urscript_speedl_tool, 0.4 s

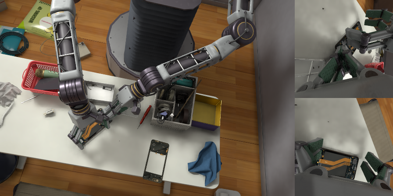R -65 960 298, 25 91 -34, -72 -6 -70, 112. L -9 962 392, -64 70 -32, -63 -71 -31, 0. Camera 984, 13 89 44, 99 -15 0

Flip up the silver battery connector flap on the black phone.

speedl(in_tool([0.001, 0.004, -0.002, 0.00, 0.00, 0.00]), a=5) # right
rq_move(0) # right
speedl(in_tool([0.000, 0.000, 0.000, 0.00, 0.00, 0.00]), a=5) # left
rq_move(254) # left
